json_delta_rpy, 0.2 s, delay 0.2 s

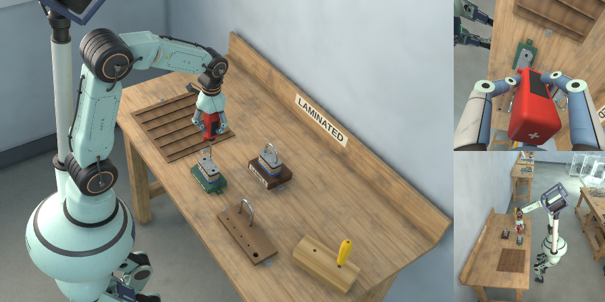R 369 111 234, 2 1 -100, 100 7 2, 39, tips 0 -23 146, 26 14 146, -25 16 146. Base. Camera -16 -995 1317, 26 65 -71, 94 -33 5

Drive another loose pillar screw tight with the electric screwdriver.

{"arm": {"position": {"x": -1.3, "y": 1.3, "z": -3.1}, "grip": 0.17}}
